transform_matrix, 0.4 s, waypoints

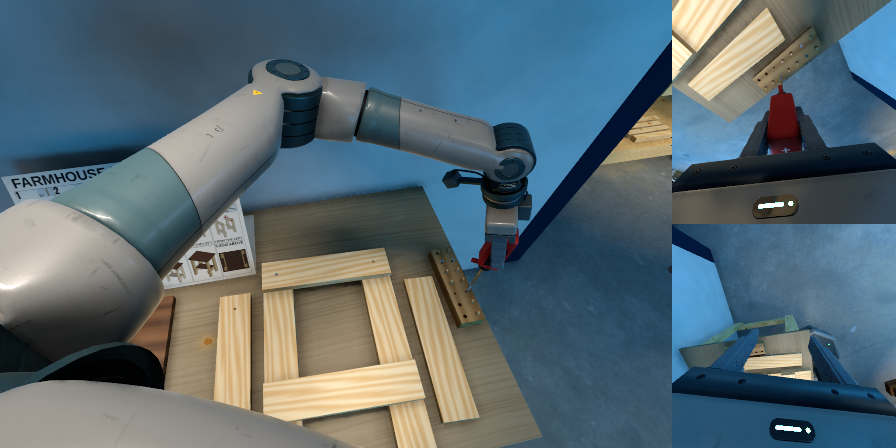R 470 -401 370, 0 0 -100, -98 -21 0, 94. L 574 -178 222, 0 -31 -95, 100 0 0, 42. Base. Head 19 53. Camera 127 21 801, 57 20 -80, 32 -95 0
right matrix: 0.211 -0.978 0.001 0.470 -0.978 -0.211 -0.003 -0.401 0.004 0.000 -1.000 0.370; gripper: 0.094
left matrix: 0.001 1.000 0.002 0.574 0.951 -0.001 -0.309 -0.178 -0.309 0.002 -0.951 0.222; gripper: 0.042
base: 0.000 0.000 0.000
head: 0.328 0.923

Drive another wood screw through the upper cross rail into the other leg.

right matrix: 0.211 -0.978 0.001 0.470 -0.978 -0.211 -0.005 -0.401 0.005 0.000 -1.000 0.370
left matrix: 0.001 1.000 0.002 0.574 0.951 -0.001 -0.308 -0.176 -0.308 0.002 -0.951 0.231; gripper: 0.032
